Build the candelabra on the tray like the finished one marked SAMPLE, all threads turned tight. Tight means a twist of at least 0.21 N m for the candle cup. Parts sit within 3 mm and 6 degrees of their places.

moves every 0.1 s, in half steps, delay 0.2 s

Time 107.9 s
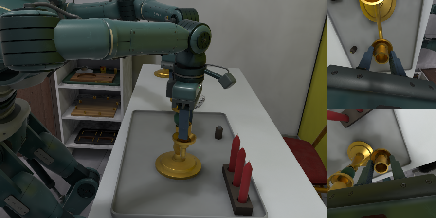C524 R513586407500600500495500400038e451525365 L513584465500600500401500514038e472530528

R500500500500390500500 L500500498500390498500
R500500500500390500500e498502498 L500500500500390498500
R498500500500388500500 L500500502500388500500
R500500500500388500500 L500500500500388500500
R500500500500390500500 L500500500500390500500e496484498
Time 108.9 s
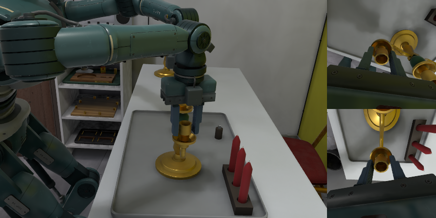C524 R513586407500600501589500545038e451528364 L513584464500600500537500407038e471524527

R500500500500390500500e500500500 L500500500500390500500
R500500500500390500500 L500500500500390500500
R500500500500390500500 L500500500502388500500
R500500500500396500500 L500500500502396500500
R500500500500436500500 L500500500500436500500
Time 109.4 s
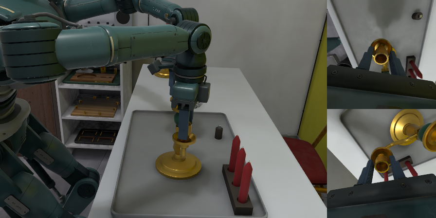C524 R513586407500600500506500600038e451529364 L513584464500600500599500485038e470522525

R500500500500476500500
L500500500
L500500500500500500500
hold
L500500500
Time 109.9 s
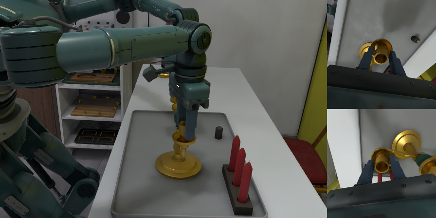C524 R513586407500600500467500595038e452530364 L513584464500600500597500524038e469521525

R500500500500508500483 L500500500500508500483
R500500500500546500500e498492500 L500500500500546500500
R500500500500588500500 L500500500500588500500
R502500498500608500500 L500500500500608500500
R502500498500610500500 L500500500500610500500
R502500498500612500500e500492502 L500500500500610500500
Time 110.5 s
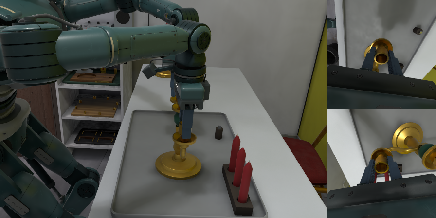C524 R513586407500600500501500600029e451529364 L513584464500600500600500490029e470522525

R502500498500612500490 L500500500500610500500
R502500498500610500500 L500500500500610500500
R502500498500610500500 L500500500500610500500
R502500496500612500500e498494500 L500500500500610500500
R502500496500612500500 L502500500500610500500
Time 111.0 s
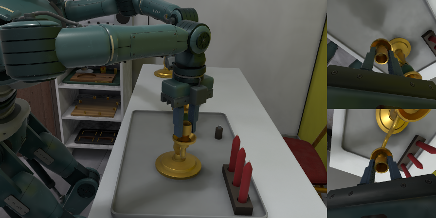C524 R513586407500600500591500542029e451528364 L513584464500600500533500405029e471526527

R502498498500612500500 L502500500500610502500
R502500498502612500500e500492502 L500500500500612502500
R502498498502610500500 L500500500500610500500
R502498498500612500500 L500500500500610500500
R502498498500612500500 L500500500500612500500
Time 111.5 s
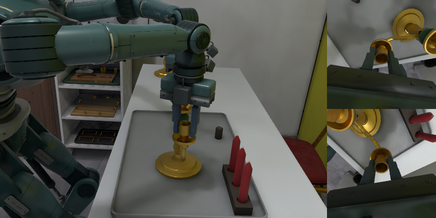C524 R513586407500600500582500443029e451526365 L513584464500600500435500424029e472528527

R502500498500612500500e498490502 L500500500500612500500
R502498498500612500500 L500500500500610500500
R502498498500612500500 L500500502500610502500
R502498498502610500500 L500500500500610500500
R502498498502612500500e498488502 L500500500500612500500
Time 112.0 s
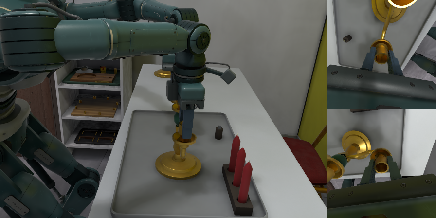C524 R513586407500600500493500400029e451525365 L513584464500600500401500517029e472530528

R502498498500612500500 L500500502502612502500
R502498498500612500500 L500500502500610500500
R502498498502610500500 L500500502500610500500
R502498498502612500500 L500500502502610500500
R502498498500612500500e498488502 L500500500502610500500
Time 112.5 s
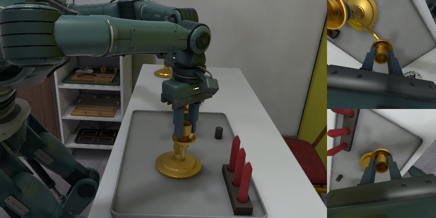C524 R513586407500600500410499456029e451523366 L513584464500600500465500594029e472532528

R502498500500610500500 L502500502500610500500
R502498500500610500500 L500500502500612500500
R502498500500604500500 L500500502500604500500
R502498500500566500500 L500500502500564500500
L500498500502522500500
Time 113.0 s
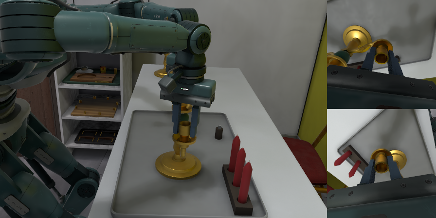C524 R513586407499600500411500545029e451521366 L513584464500600500554500584029e472533528

R502498498500504498500 L500498500502504500500
hold
hold
R502498500500452500510e500496502 L500500502500454500510
R502498500500406498509 L500500502500406500509
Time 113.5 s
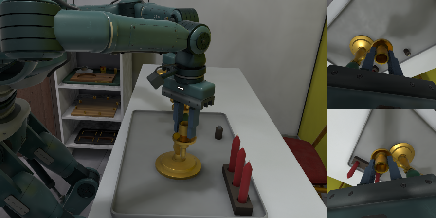C524 R513586407499600500428500570029e451521366 L513584464500600500576500565029e473533528

R502498500500390498500 L500500500500390500500
R500500498500388500500 L500500498502390500500
R500500500500388500500 L500500500502390500500
R500500500500390500500e500502500 L500500500500388500500e498488500
R500500500498390500500 L500500500500388500500
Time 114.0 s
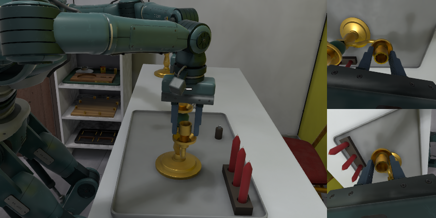C524 R513586407500600500400500491038e451523366 L513584464500600500501500600038e472532527

R500500500498388498500 L500498500500390500500
R500500500500388500500 L500500498500390498500
R500500500500390500500e500504498 L500500500500388498500
R500500500500390500500 L500500500500388500500
R500500500500388500500 L500500500500390500500
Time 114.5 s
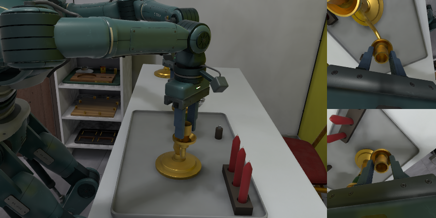C524 R513586407500600500458500409038e451524365 L513584464500600500414500551038e472530527

R500500498500388500500 L500500500500390500500
R500500500500390498500e498504498 L500500500500388500500
R500500500500388500500 L500500500500388498500
R500500500500390500500 L500500500500390498500
R500500500500388500500 L500500500500388500500
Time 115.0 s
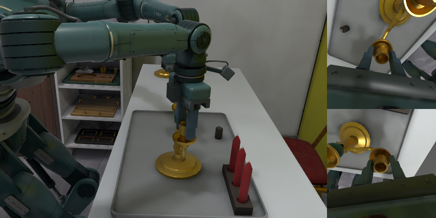C524 R513586407500600500556500417038e451526365 L513584464500600500412500452038e472529527

R500500500500388500500e500500500 L500500500500390500500
R500500500500390500500 L500500500500390500500
R500500502500390498500 L498498500500388500500
R500500500500390498500 L500500500500390500500
R500500500500390500500e498502498 L500500500500390500500
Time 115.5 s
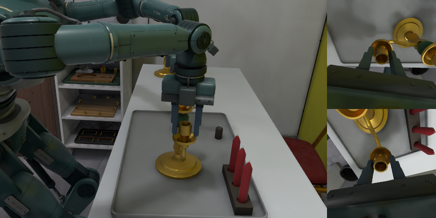C524 R513586407500600500600500507038e451528364 L513584465500600500498500400038e471526527

R500500500498390500500 L500500500500390500500
R500500500498388500500 L500500500500390500500e494480494
R500500500500388500500 L500500500500388500500
R500500498500390500500 L500498500500390500500
R500500500500390500500e500500500 L500500500500390500500
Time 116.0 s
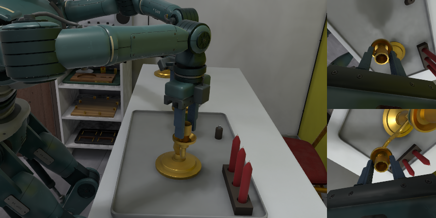C524 R513586407500600500544500590038e451529364 L513584465500600500585500447038e470522526

R500500500500398500500 L500500500502396500500
R500500500500436500500 L500500500500434500500
R500502500500478500500 L500500500500478500500
R500500500 L500500500
hold
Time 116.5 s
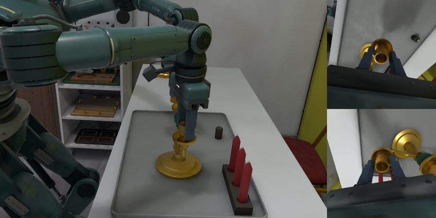C524 R513586407499600500466499594038e452530364 L513584464500600500597500525038e469520525

hold
hold
R500500500500546500483 L500500500500546500483
R500500500500592500500 L500500500500592500500
R500500500500610500500e500492502 L500500500500610500500
R502500498500610500500 L500500500500610500500
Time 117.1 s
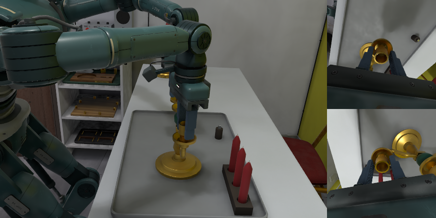C524 R513586407500600500489500599033e451530364 L513584464500600500600500502034e470522525

R502500498500610500500 L500500500500610500500
R502500498500610500500 L500500500500610500500
R500500498500610500500e498492500 L500500500500612500500
R500500498502612500500 L500500500500612500500
R502500498502612500500 L500500502500610500500
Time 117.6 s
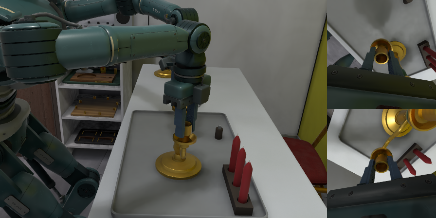C524 R513586407500600500572500569029e451529364 L513584464500600500561500421030e471524526

R502500498502612500500 L500500502500610500500
R500500498500612500500e496490500 L500500502500610500500
R500500498500610500500 L500500502500610500500
R500500498500610500500 L500500502500612500500
R500500498500612500500 L500500502500612500500
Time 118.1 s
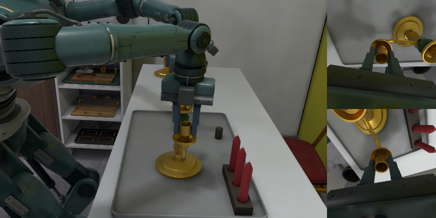C524 R513586407500600500593500462029e451526365 L513584464500600500453500412030e471528527

R500500498500612500500e498492500 L500500502500610500500
R500500498502612500500 L500500502500610500500
R500500498502610500500 L500500502500610500500
R500498498500610500500e498492502 L500500502500610500500
R500498498500612500500 L500500502500610500500
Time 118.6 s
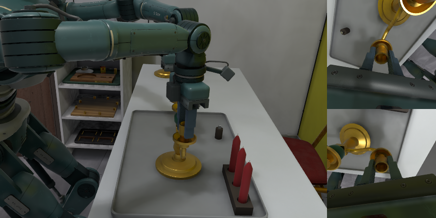C524 R513586407500600500524500403029e451525365 L513584464500600500401500486030e472529528

R500498498502612500500 L502500502502610500500
R500498498502612500500 L502500502502612500500
R500498498500610500500e498488502 L500500502500612500500
R500498498502610500500 L500500502500612500500
R500498498502610500500 L500500502500610500500
